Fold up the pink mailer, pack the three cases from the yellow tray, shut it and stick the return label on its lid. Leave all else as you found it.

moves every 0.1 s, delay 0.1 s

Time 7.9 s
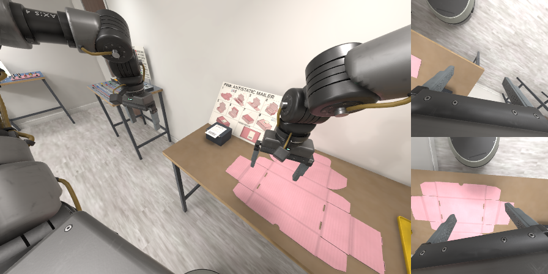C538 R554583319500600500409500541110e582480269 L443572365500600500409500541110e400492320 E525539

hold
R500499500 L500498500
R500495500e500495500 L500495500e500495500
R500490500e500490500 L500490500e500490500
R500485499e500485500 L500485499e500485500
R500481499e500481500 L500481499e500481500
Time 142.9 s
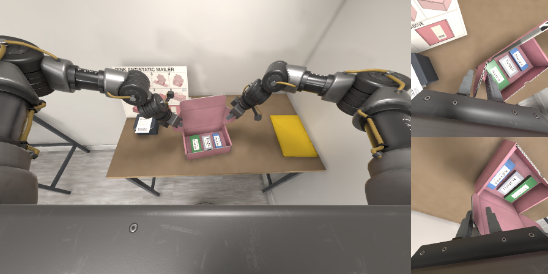C556 R532633373464590525445501416029e609558326 L468633361524590537582502443028e397541328 E500557

R510477494500498500505 L493477491500502500509
R513470492500498500500 L492470488500503500500
R512471492500498500500 L492471488
R507481495 L494481492
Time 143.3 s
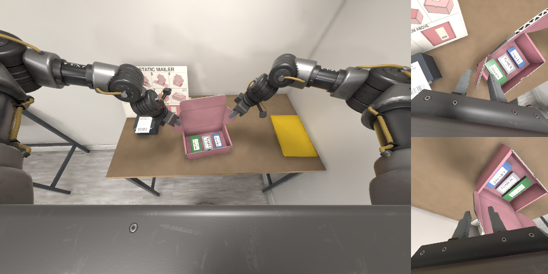C556 R536625371464590524447501415039e613553324 L466625358525590536581501441038e394536325 E500557

R503493498
hold
hold
hold
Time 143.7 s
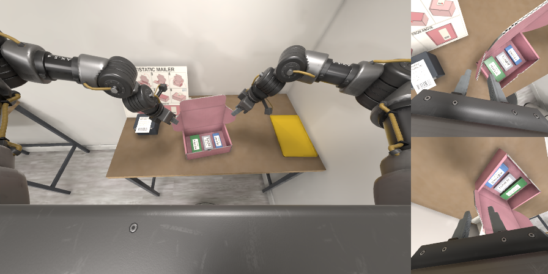C556 R538621370463590524448501415039e615550323 L465621356525590536580501441038e392533324 E500557

R503497514504488508509e510503494 L493496511503511497509e479505488
R505494529507477516514 L485494522507521494514e461512477
R505496534509473522500 L482496528509525492500e457517473
R501500529508474525500 L487501524509525491500
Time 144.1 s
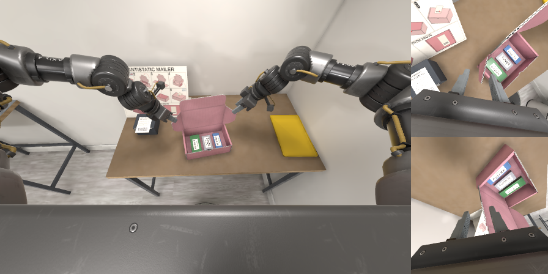C556 R538619376451585521461500408051e618551322 L462619360533588535572501430052e384534320 E500557

R497509518506477529500 L494507517508523489500
R494514509504479531500 L502512511507521488500
R492518502502480531500 L506516507507520487500
R491517500501481530500 L508518504507520487500
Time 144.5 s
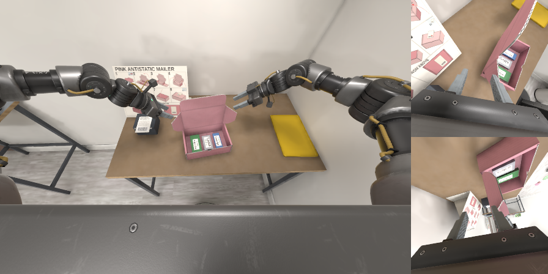C556 R538621383422563508491500400053e617562321 L459620367552579531549502413052e374543313 E500557

R488516493500484524500 L511517498505517488500
R485513485500487516500 L516513491503513491500
R482508481500492508500 L522507489502508494500
R480502483500497503495 L526502490501503498496
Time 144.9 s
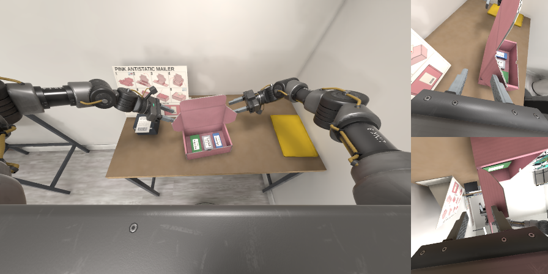C556 R534627382406530486515503401053e600574326 L463627367571567521525503403052e374553312 E500557

R478500487 L528500495
R476501491500500500480 L528501500500500500481e517502513
R476505492e500506497 L527505502e518504514
R477509491500500500485 L524509502500499500487
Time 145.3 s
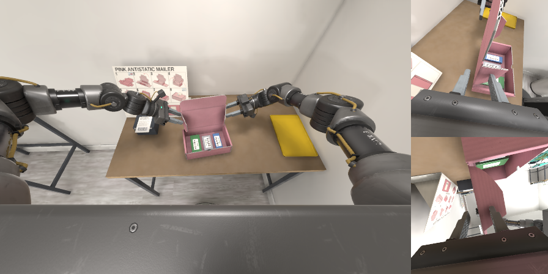C556 R525629376405526482520504402037e600577326 L474629365574564518520503402034e379556316 E500557

R486508495 L515508503
R494503502500501500489 L506503504500500500489
R498500506 L501500506
R498500506499500500494 L499500506500500500488
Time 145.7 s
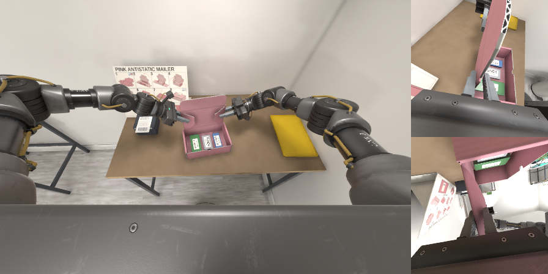C556 R519631374405526482520504402012e599579325 L481631366574564518520504402012e384557320 E500557

R499500504500500500494
R499500502 L499500503500499500500
hold
hold
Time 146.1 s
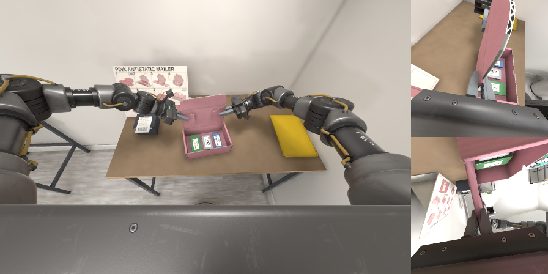C556 R519631376405525481521504402007e597579326 L480631367575564517519503402007e385557320 E500557

hold
hold
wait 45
R501502494508501501500 L501501495508498502500
R502503488516501502500 L503503489516498503500
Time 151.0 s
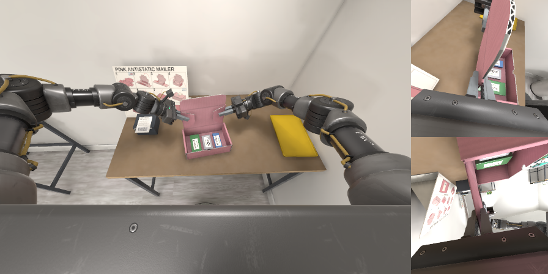C556 R519631376405525481521504402007e596579326 L480631368575564517519503402007e385557320 E500557

R503504484520501503500 L504504485520498504500
R503506484520500504500 L504506485520499504500
R503507486520500504500 L503507486521499503500
R502507487518500504500 L503508487519499503510
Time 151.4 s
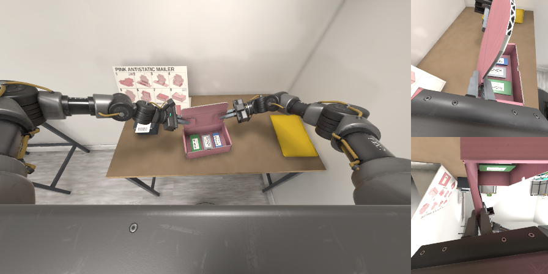C556 R520632371404525487520529406007e607581321 L481632363571562533519528406007e381560317 E500557

R501506491512501503500 L502506491512499502506
L502504494505499500516
R500502499 L501502497502500499500
L499502496501500500529
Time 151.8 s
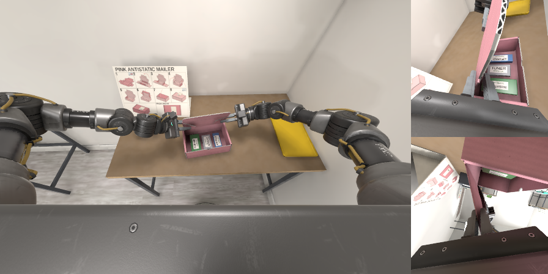C556 R521634367403523492518546413007e613584316 L482634359569557545518546413017e379566314 E500557

L490498491e490496493
R500502499501500500500 L479494484500500500514e480491485
R501505495507500501500 L470485481
R502508490513500502500 L469477481499500500507
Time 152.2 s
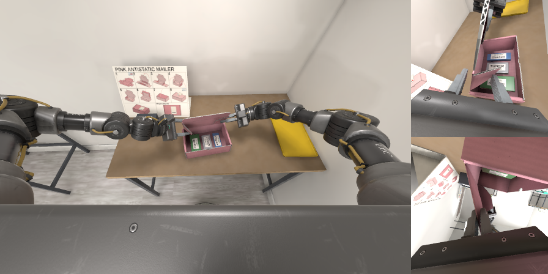C556 R521634367403523492518546413007e613584316 L480634356569557545518547414053e375565311 E500557

R502511488517500503500 L480476481492498506500
R503512488518500504500 L493479480484496512506
R504513490518500504500 L500480481480495516500
R504513491517500504500 L500482483480495516500
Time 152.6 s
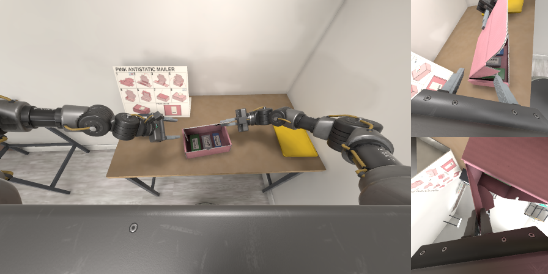C556 R522637363402520497516565425007e617587312 L470625347563566540517539410068e370553308 E500557

R504514492517501503500 L499489490487496512500
R503514493517501503500 L501496496494498507500
R502510495511500501500 L517500501495498505500e535483523
R501505498504500500500 L536500505492498506500e557477534
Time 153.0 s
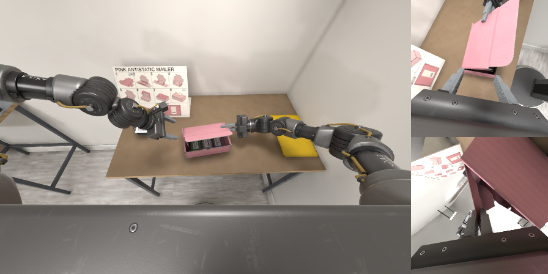C556 R522641359401515502511582444007e618592308 L470620342550581530517524405068e378537315 E500557

L548501507491497508500
L550501506491497509500
R502502501 L549502505492497508500
L546503505493498506500
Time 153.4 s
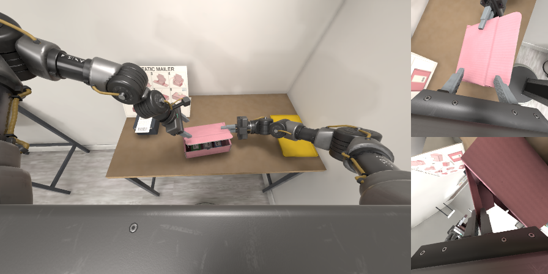C556 R522642359401514502511584447007e618592307 L486620343541589522519515403068e403529328 E500557

L543505504495499503500
L537505503
L526505502499500500500e528501504
L516503501e518500502
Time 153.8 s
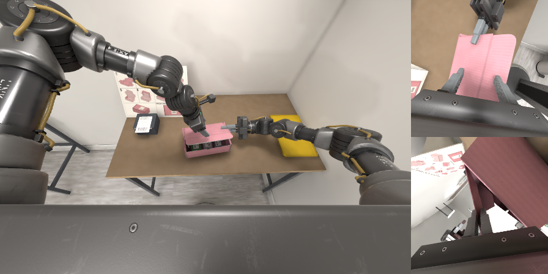C556 R522642359401514502511584447007e618592307 L504622345535592516520509402068e424529334 E500557

L508501501
hold
hold
L500500500
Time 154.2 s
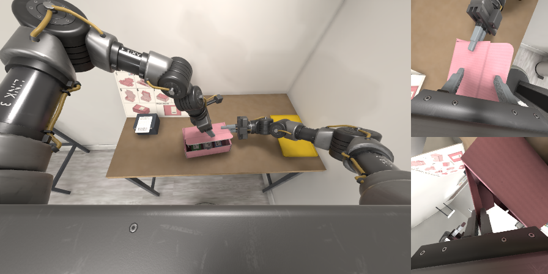C556 R522642359401514502511584447007e618592307 L509623346535592515520508402068e430529335 E500557

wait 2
L501509496499501500500
L501517493497503500500
L501522492
L500522495
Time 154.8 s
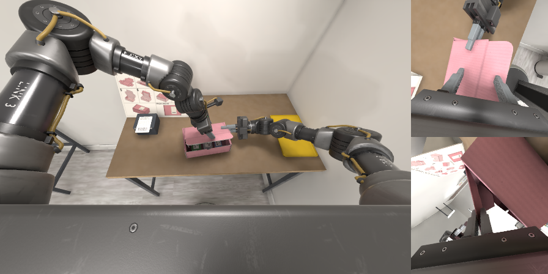C556 R522642359401514502511584447007e618592307 L509626344536593513518507402068e430532335 E500557

L499524499502500500500
L498524504505500501506
L497521510506500501500
L496518514505499501514
